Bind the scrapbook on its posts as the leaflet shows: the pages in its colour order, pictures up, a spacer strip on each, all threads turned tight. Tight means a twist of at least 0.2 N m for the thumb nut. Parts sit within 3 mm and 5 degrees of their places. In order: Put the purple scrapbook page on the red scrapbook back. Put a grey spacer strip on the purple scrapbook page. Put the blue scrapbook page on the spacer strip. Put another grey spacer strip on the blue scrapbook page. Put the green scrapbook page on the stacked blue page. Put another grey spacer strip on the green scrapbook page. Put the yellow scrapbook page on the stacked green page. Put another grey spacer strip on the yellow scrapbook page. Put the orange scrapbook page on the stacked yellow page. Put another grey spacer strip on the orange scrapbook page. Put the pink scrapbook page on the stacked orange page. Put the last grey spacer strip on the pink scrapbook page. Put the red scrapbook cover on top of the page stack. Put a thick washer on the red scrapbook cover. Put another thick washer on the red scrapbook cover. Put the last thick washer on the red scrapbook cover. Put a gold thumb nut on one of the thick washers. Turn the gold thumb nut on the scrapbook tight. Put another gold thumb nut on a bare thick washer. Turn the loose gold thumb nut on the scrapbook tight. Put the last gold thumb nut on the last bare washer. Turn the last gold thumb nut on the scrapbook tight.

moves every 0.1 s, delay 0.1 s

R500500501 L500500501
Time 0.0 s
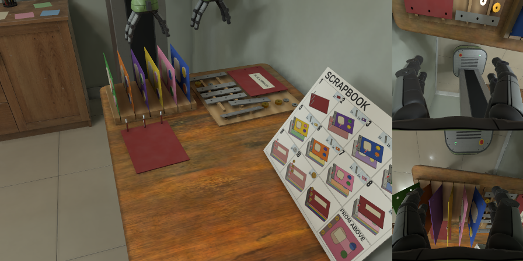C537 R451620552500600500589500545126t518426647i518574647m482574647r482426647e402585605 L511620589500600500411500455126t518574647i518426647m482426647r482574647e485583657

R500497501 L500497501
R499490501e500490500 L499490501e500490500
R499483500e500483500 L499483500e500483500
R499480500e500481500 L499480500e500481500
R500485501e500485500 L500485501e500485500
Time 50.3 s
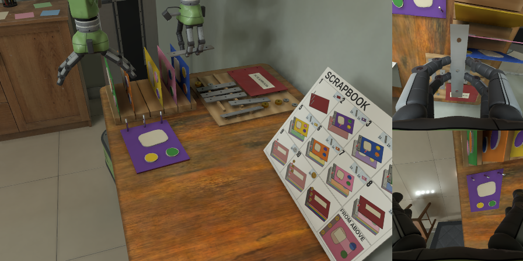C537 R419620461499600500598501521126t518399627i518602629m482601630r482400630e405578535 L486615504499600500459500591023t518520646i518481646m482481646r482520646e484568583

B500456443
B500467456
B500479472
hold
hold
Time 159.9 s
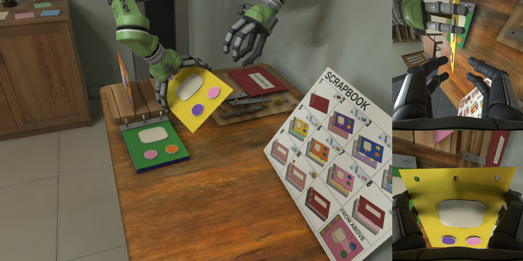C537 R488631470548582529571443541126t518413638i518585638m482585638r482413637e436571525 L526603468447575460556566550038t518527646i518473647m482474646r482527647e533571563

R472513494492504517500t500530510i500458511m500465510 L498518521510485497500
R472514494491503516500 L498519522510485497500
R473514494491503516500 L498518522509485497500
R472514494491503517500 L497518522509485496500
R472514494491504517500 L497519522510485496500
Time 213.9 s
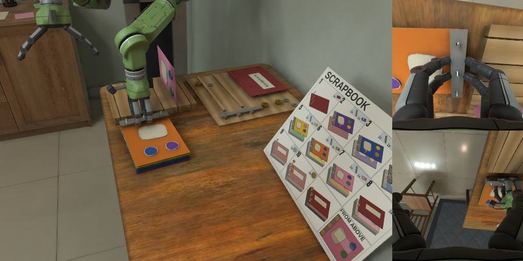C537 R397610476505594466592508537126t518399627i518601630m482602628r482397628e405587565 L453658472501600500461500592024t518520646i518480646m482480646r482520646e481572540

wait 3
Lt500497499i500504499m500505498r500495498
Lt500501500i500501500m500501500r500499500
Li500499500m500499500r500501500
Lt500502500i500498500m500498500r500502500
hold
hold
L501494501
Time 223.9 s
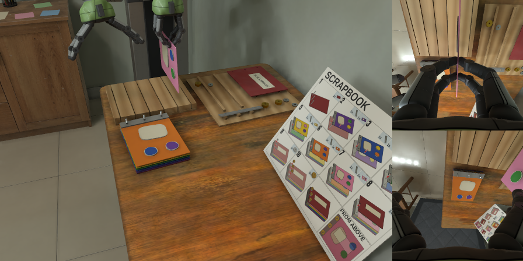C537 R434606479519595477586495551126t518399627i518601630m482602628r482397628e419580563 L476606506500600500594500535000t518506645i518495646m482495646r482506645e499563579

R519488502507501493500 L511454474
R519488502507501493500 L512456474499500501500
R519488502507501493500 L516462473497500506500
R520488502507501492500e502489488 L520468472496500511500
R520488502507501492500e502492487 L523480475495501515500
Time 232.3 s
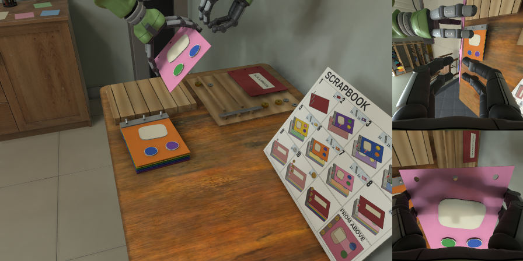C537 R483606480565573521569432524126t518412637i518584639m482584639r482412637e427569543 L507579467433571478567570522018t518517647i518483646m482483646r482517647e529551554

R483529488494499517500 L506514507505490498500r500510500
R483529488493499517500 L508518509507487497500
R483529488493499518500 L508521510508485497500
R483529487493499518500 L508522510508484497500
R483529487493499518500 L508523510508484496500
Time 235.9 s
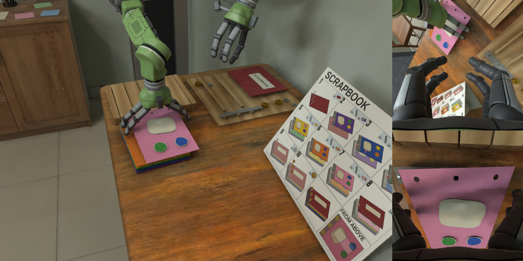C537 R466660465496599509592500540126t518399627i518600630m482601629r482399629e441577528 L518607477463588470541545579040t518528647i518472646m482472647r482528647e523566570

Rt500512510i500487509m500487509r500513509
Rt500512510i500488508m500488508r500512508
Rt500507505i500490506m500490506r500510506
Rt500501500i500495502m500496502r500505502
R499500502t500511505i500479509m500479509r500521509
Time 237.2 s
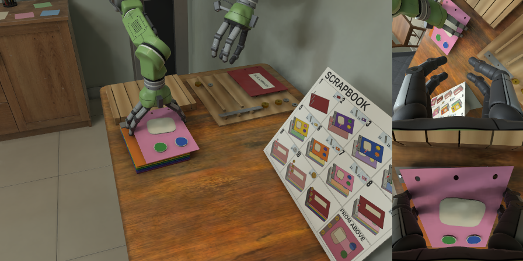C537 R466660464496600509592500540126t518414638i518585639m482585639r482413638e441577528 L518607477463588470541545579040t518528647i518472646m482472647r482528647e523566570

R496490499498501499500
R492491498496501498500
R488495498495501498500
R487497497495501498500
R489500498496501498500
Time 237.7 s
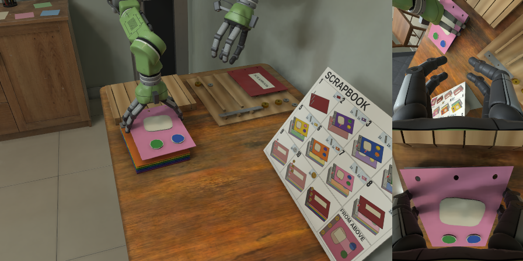C537 R463657463498600505592500539126t518414639i518585639m482585639r482413638e438579532 L518607477463588470541545579040t518528647i518472646m482472647r482528647e523566570

R492502499497500499500
R495502500498500500500
R498500500
hold
hold
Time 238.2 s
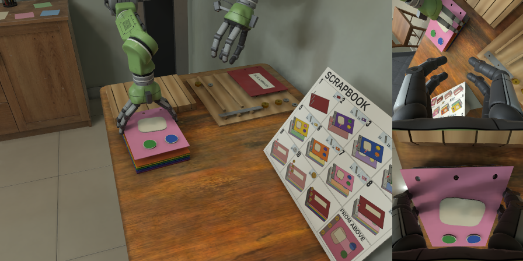C537 R459657462500600500592500538126t518414639i518585639m482585639r482413638e435582535 L518607477463588470541545579040t518528647i518472646m482472647r482528647e523566570

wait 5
R500500501
hold
R500501502
R500502501
R500503501
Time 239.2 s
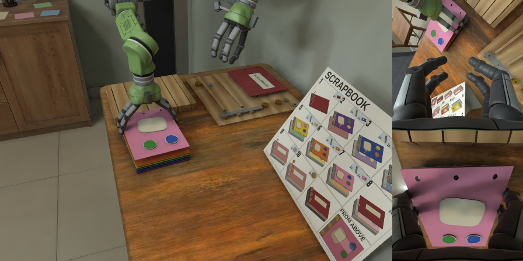C537 R459658462499600500592500538126t518414639i518585639m482585639r482413638e435582534 L518607477463588470541545579040t518528647i518472646m482472647r482528647e523566570

R500502501
R500503501
R500505501
R500506501
R499507502
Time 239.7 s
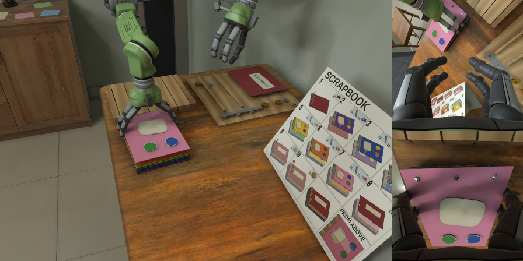C537 R460661462499600500592500538126t518414639i518585639m482585639r482413638e435582534 L518607477463588470541545579040t518528647i518472646m482472647r482528647e523566570

R499505501
R499503501
R500501501
hold
hold
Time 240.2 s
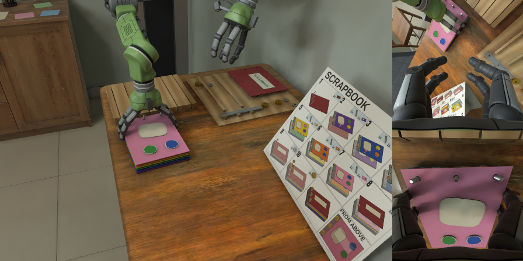C537 R459663462499600500592500538126t518414639i518585639m482585639r482413638e435583534 L518607477463588470541545579040t518528647i518472646m482472647r482528647e523566570

Rt500528509m500454511r500550512
hold
Lt500507502i500493502m500493502r500507502
Lt500521504i500478504m500479504r500521504
Lt500535502i500466502m500466502r500534502
Lt501538498i500464499m500463499r500537499
Li500472496m500472496r500528496
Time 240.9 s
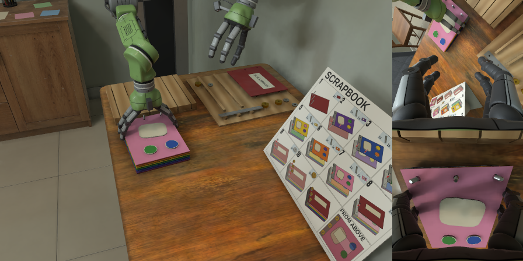C537 R459663462500600500592500538126t518414638i518585639m482585639r482413638e435583534 L518607477463588470541545579091t518554651i518448650m482448650r482552650e523566570

Lt500514497
Lt500505498
hold
Rt500521508i500464511m500466511r500538512 Lt500500499
Rt500507503i500488505m500489505r500512506
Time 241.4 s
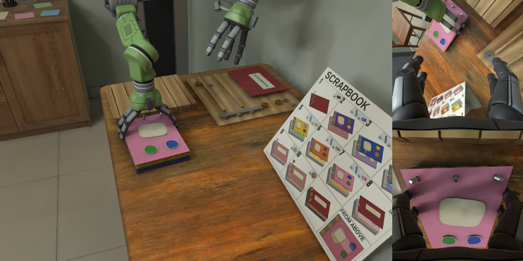C537 R459663462500600500592500538126t518414638i518585639m482585639r482413638e435583534 L518607477463588470541545579126t518574647i518426647m482426647r482573647e523566570

Rt500499500i500501500m500501500r500499500
Rt500499499i500501499m500501499r500499499
Rt500499499i500501499m500501499r500499499
Rt500499498i500501498m500501498r500499498
Rt500494495i500505497m500505497r500495497
Rt500488489i500514491m500514491r500487491
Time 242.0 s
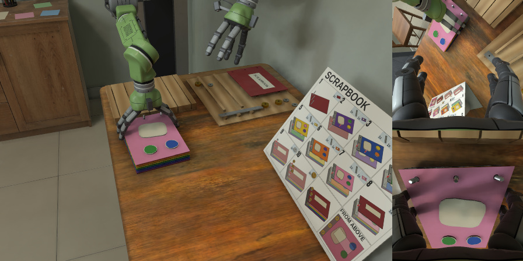C537 R459663462500600500592500538126t518410636i518589636m482589636r482409636e435583534 L518607477463588470541545579126t518574646i518426646m482426647r482574647e523566570

Rt500490492i500513493m500513493r500488493
Rt500495496i500507496m500507496r500494497
R500498501r500499499 L500500502t500496500i500503500m500503500r500497500
R500490501t500500501 L502505503501497499500t500490500i500509500m500508500r500492500
R500480502t500499499i500502499m500501499r500499499 L504510505503493498500t500487500i500512500m500512500r500488500
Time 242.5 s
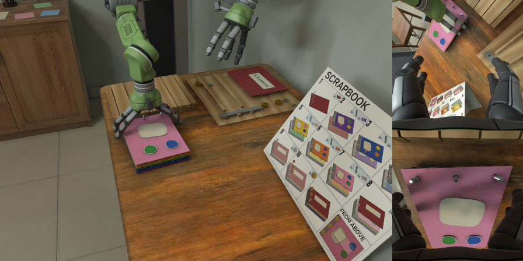C537 R459663462499600500592500538126t518400628i518600630m482601630r482399630e435583534 L518607477463588470541545580126t518572646i518428647m482428647r482572647e523566570

R498469503m500502498 L506517507506489497500t500489500i500512500m500511500r500489500
R497462505 L508521509507487497500t500492500i500511500m500511500r500489500
R495455509 L509526510508485496500t500495500i500511500m500511500r500489500
R493453514 L509527510508484495500t500496500i500512500m500511500r500489500
R492454516 L509526509508484495500t500495500i500511500m500511500r500489500
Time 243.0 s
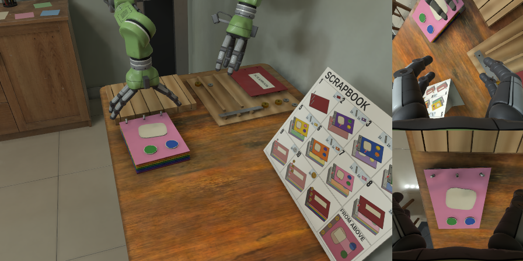C537 R458644465500600499592501538126t518400627i518603629m482601629r482397628e434581538 L522619481475593474524532592095t518557647i518446647m482446647r482554647e521569572

R492455516501500500500 L510527510509484496500t500493500i500512495m500511496r500489496
R493459515 L509527510509483496500t500492500i500512491m500511492r500489492
R494464513501500500500 L509527509509483495500t500491500i500512485m500512486r500488486
R495473510 L510527509508484495500t500491496i500511488m500512487r500488487
R496481508 L510527509508484495500t500491493i500510492m500511491r500489491
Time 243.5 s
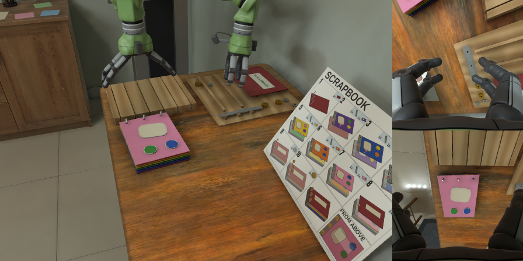C537 R454623472500600498592500538126t518400627i518603629m482601629r482397628e431575545 L527633486489598484497516599064t518546646i518466636m482464637r482536637e520571572

R498491505 L510528510509484495500t500491489i500504497m500506496r500495496
L510527509508484496500t500488487i500503499r500497499
L509527509507485496500t500490491i500503500m500503500r500496500
L508526508506488496500t500492495m500503500r500497500
L504523505504492497500t500497501i500503499m500503499r500497499
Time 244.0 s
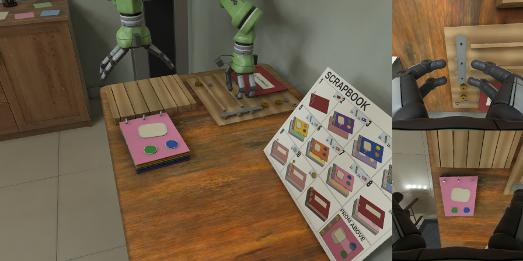C537 R454620473500600500592500538126t518400627i518603629m482601629r482397628e431573546 L533650491499600498468501595039t518528631i518474631m482474631r482526631e520573567

L502518503t500498502i500511496m500511496r500489496
L500510502t500502499i500501500m500501500r500499500
L500503501t500498498i500500501r500500501
Li500495502r500505502
hold
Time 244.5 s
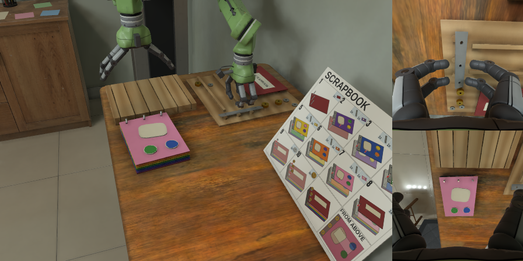C537 R454620473500600500592500538126t518400627i518603629m482601629r482397628e431573546 L534655491500600500465500594034t518526631i518477630m482476630r482523630e520574565

hold
hold
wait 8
L497508503
L495517505
L496520506
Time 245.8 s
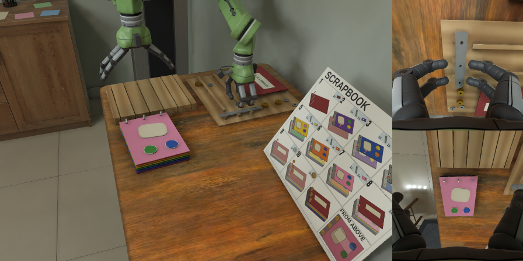C537 R454620473500600500592500538126t518400627i518603629m482601629r482397628e431573546 L534656491500600500465500594034t518525630i518475630m482476630r482525630e520575566

L497517505500500500500
L498513503
L499510501
L500505501
hold
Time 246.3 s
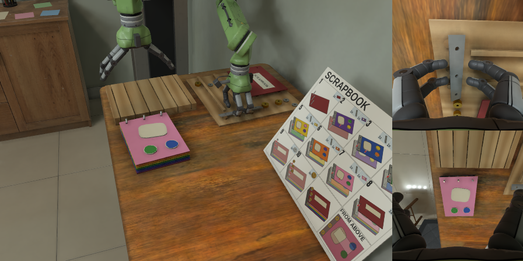C537 R454620473500600500592500538126t518400627i518603629m482601629r482397628e431573546 L532665493500600500465500594034t518525630i518475630m482476630r482525630e520578565

L500500503
L499500504
L499501504
L499500504
L499500504
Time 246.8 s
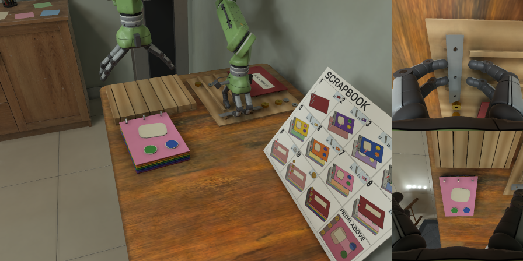C537 R454620473500600500592500538126t518400627i518603629m482601629r482397628e431573546 L532666494500600500465500594034t518525630i518475630m482476630r482525630e520578566

L498500504
L498501505
hold
L499500503
L500499502
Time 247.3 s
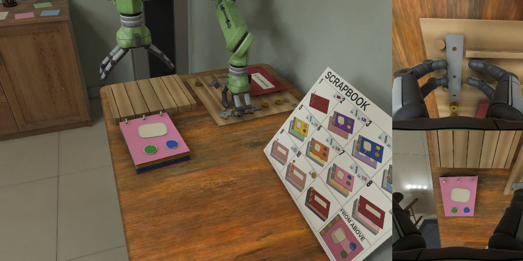C537 R454620473500600500592500538126t518400627i518603629m482601629r482397628e431573546 L531667495500600500465500594034t518525630i518475630m482476630r482525630e519579568

hold
hold
hold
L501499498500499501500
L502500497
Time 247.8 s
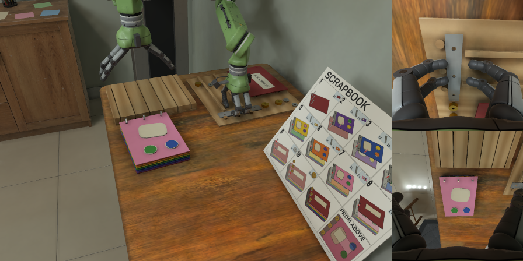C537 R454620473500600500592500538126t518400627i518603629m482601629r482397628e431573545 L531667495500600500465500594034t518525630i518475630m482476630r482525630e519579568

L501502498500500500500
L500504500
hold
L500500501
hold
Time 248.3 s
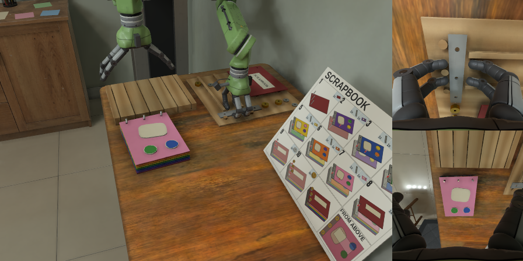C537 R454620473500600500592500538126t518400627i518603629m482601629r482397628e431573546 L532668494500600500464500593034t518525630i518475630m482476630r482525630e520579566

Lt500495500i500503500m500502500r500497500
Lt500493500i500508500m500508500r500492500
Li500510500m500510500r500490500
Li500505500m500505500r500495500
Lt500501500m500500501r500500501
Lt500501499i500503498m500503498r500496498
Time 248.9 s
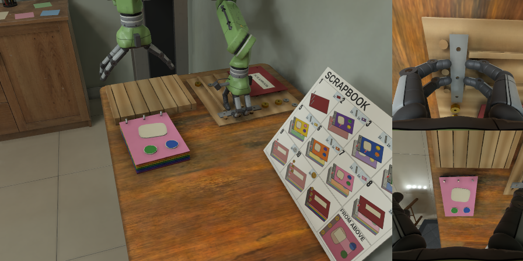C537 R454620473500600500592500538126t518400627i518603629m482601629r482397628e431573546 L532668494500600500464500593023t518520630i518481631m482481631r482519631e520579566

Lt500499498i500506497m500506497r500493497
Li500505497r500494497
Li500506497m500506497r500493497
Lt500498499i500507497m500507497r500492496
Lt500497499i500508496m500508496r500491496
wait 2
L500491501t500497498
L499482501
L495473500500498500500
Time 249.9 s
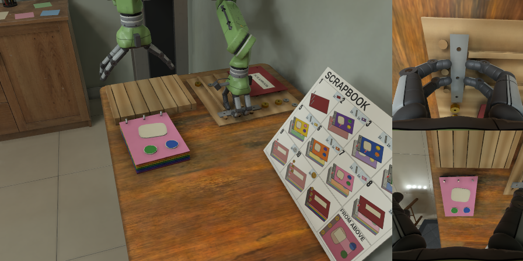C537 R454620473500600500592500538126t518400627i518603629m482601629r482397628e431573545 L532667494500600500464500593022t518520630i518482630m482482631r482519631e520579566

L489469499500496500500
L479469496500492500500r500490495
R499499501 L470471494500488500500
L468475493501487500500
L472479494501489500500
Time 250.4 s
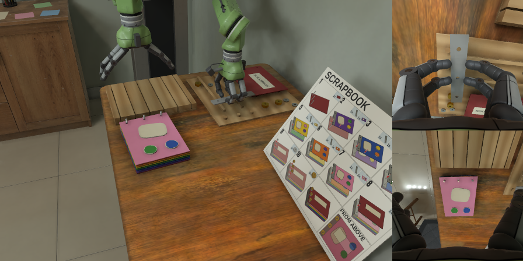C537 R454620473500600500592500538126t518400627i518603629m482601629r482397628e431573545 L522651492500600499452501588022t518520630i518482630m482482631r482519631e515572568

L478484495500492500500e492494494
L485489497500495500500e495499496
Re500500498 L493494500500497501500e498502497
hold
L500499501
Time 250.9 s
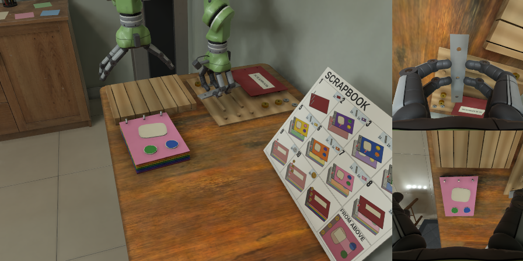C537 R454620473500600500592500538126t518400627i518603629m482601629r482397628e431573545 L513645489500600500443500582022t518520630i518482630m482482631r482519631e512571567

hold
B500500499
B501499491
B504497475
B507494457
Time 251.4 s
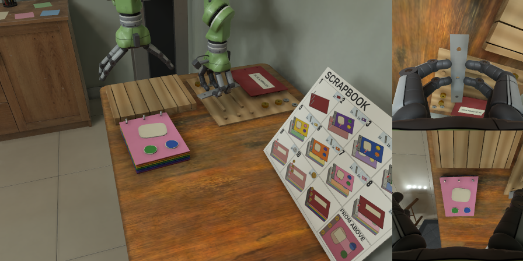C537 R452620473500600500593500538126t518400627i518603629m482601629r482397628e430573546 L512645489499600500443500582022t518520630i518482630m482482631r482519631e512571566

B509492444
B510491436
L498500501500500499500 B510491433
B510491434
L501498503 B509493442
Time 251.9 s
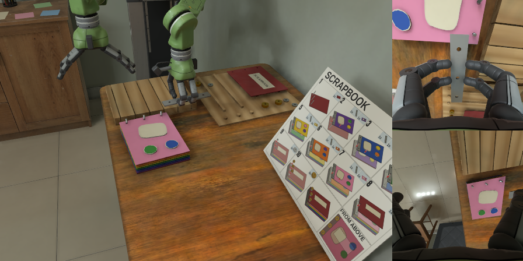C537 R416620472500600500599500516126t518400627i518603629m482601629r482397628e409573548 L478645474500600500463500593022t518520630i518482630m482482631r482519631e493571548

B507495456
B504496472
hold
hold
hold
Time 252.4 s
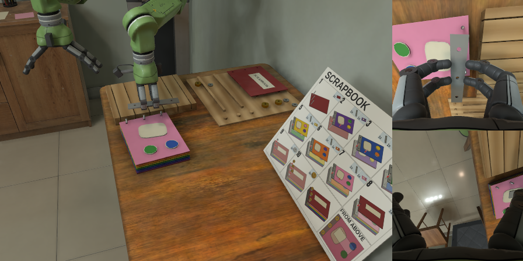C537 R398620475500600500600500504126t518400627i518603629m482601629r482397628e402573551 L460645470500600500474500597022t518520630i518482630m482482631r482519631e486571543

hold
hold
hold
L494506502500498500500
L488513503500495500500
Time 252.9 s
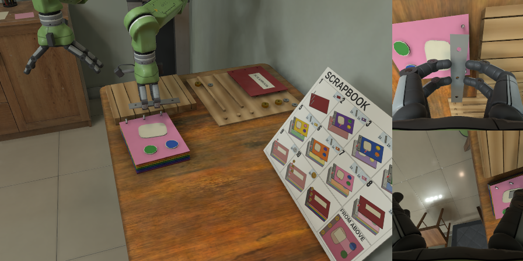C537 R399620475500600500600500505126t518400627i518603629m482601629r482397628e402573551 L461645470500600500474500597022t518520630i518482630m482482631r482519631e486571543

Re500499499 L484518503500493500500e491509495
L482519502499492500500
L484517503499493500500
L488512503500495500500
L494506502
